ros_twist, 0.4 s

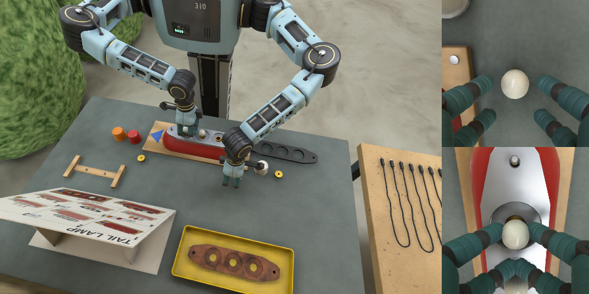R 388 49 912, 0 -1 -100, -100 -1 0, 17, tips 18 -16 130, 19 17 130, -19 5 126, -19 -5 126. L 506 238 853, 0 0 -100, 100 1 0, 38, tips 19 27 131, 19 -27 131, -19 -27 131, -19 27 131. Base. Camera 834 261 1570, -52 -11 -85, -23 97 1

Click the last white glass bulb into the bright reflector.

right_twist: {linear: {x: 0.001, y: 0.000, z: 0.010}, angular: {x: 0.00, y: 0.00, z: 0.00}}
right_gripper: {position: 0.002}
right_thumb: {thumb_x: 0.000, thumb_y: 0.000, thumb_z: 0.000}
right_index: {index_x: 0.000, index_y: 0.000, index_z: 0.000}
right_middle: {middle_x: 0.000, middle_y: 0.000, middle_z: 0.000}
right_ring: {ring_x: 0.000, ring_y: 0.000, ring_z: 0.000}
left_twist: {linear: {x: 0.000, y: 0.000, z: 0.000}, angular: {x: 0.00, y: 0.00, z: 0.00}}
left_gripper: {position: 0.038}
left_thumb: {thumb_x: 0.000, thumb_y: 0.000, thumb_z: 0.000}
left_index: {index_x: 0.000, index_y: 0.000, index_z: 0.000}
left_middle: {middle_x: 0.000, middle_y: 0.000, middle_z: 0.000}
left_ring: {ring_x: 0.000, ring_y: 0.000, ring_z: 0.000}
cmd_vel: {linear: {x: 0.000, y: 0.000}, angular: {z: 0.000}}
